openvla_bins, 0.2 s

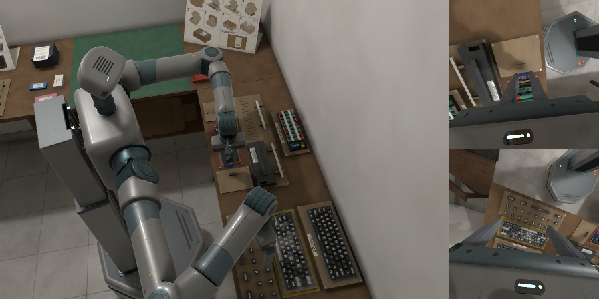R 102 293 1202, 3 60 80, -38 -73 56, 128. L 21 57 1615, 4 60 80, -99 14 -5, 29. Base. Camera 2191, -4 -60 -80

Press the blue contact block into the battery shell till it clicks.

128 128 128 128 128 128 255 125 115 144 127 126 126 0 128 128 128
